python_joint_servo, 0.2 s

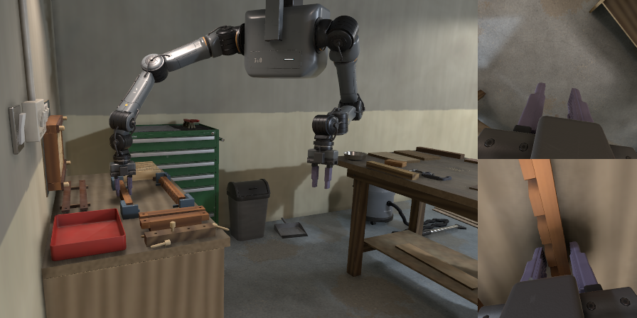R joints 64 47 -117 57 -41 7 54, 456 -474 33, 0 0 -100, 81 -59 0, 36. L joints -39 1 6 128 -22 -82 16, 227 260 126, 11 3 -99, -4 -100 -4, 35. Torso joints 630. Base. Camera 1429 626 458, -85 -49 -20, -51 86 2
right.servo_j([1.108, 0.813, -2.039, 1.003, -0.717, 0.120, 0.949])
right.gripper.move(0.036)
left.servo_j([-0.687, 0.011, 0.105, 2.240, -0.382, -1.438, 0.273])
left.gripper.move(0.035)
torso.move(0.630)
base.move(0.000, 0.000, 0.000)

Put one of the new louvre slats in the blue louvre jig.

right.servo_j([1.146, 0.855, -2.031, 1.070, -0.748, 0.096, 0.951])
left.servo_j([-0.687, 0.012, 0.103, 2.240, -0.381, -1.438, 0.275])
